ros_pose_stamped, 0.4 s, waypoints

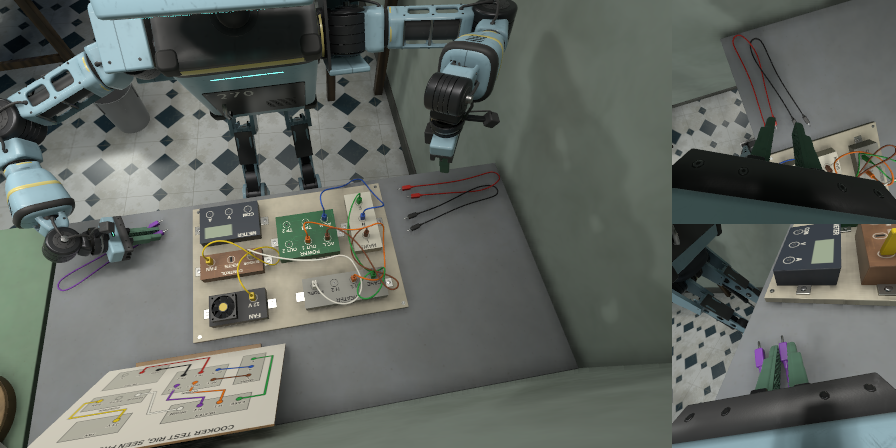R 387 -337 15, -28 73 -62, 93 36 0, 11. L 410 432 216, 13 23 -96, 87 -49 -1, 25. Base. Camera 838 93 932, -40 7 -91, 16 99 0
right_pose: {position: {x: 0.3872, y: -0.3370, z: 0.0154}, orientation: {x: -0.511, y: -0.742, z: -0.248, w: 0.357}}
right_gripper: {position: 0.0109}
left_pose: {position: {x: 0.4097, y: 0.4323, z: 0.2161}, orientation: {x: -0.857, y: -0.498, z: -0.114, w: 0.071}}
left_gripper: {position: 0.0249}
base: {forward: 0.0000, left: 0.0000, turn_left: 0.000}

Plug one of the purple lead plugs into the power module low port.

right_pose: {position: {x: 0.3881, y: -0.3349, z: 0.0626}, orientation: {x: -0.508, y: -0.745, z: -0.247, w: 0.356}}
right_gripper: {position: 0.0000}
left_pose: {position: {x: 0.4098, y: 0.4323, z: 0.2163}, orientation: {x: -0.857, y: -0.498, z: -0.114, w: 0.071}}
